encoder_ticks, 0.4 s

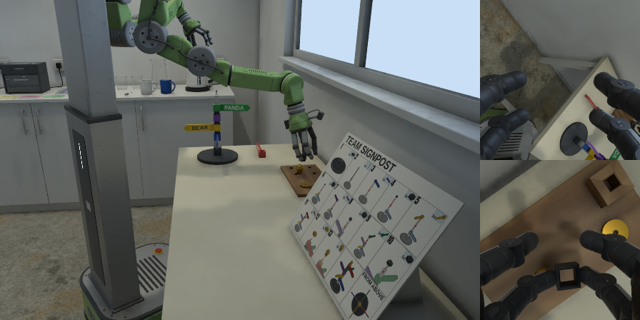R joints 34 -14 67 29 9 -79 146, 448 -507 98, 10 -32 -94, -90 -43 4, 33, tips 19 -25 147, 18 25 147, -18 23 148, -18 -10 144. L joints 33 9 78 28 90 -137 144, 581 349 410, 37 -46 -81, 24 -79 56, 55, tips 18 36 146, 18 -36 146, -18 -36 147, -18 36 146. Torso joints 826. Base. Camera -514 -1354 538, 58 74 -34, 79 -61 0
2434,1884,2810,2380,2154,1154,3710,33,19,-25,147,18,25,147,-18,23,148,-18,-10,144,2427,2153,2940,2365,3072,487,3686,55,18,36,146,18,-36,146,-18,-36,147,-18,36,146,826,0,0,2048

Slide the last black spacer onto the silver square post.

2308,1838,2939,2404,2230,995,3624,34,19,-25,147,18,25,147,-18,12,146,-18,0,140,2427,2153,2940,2365,3072,487,3686,56,18,35,146,18,-36,146,-18,-36,147,-18,35,147,826,0,0,2048
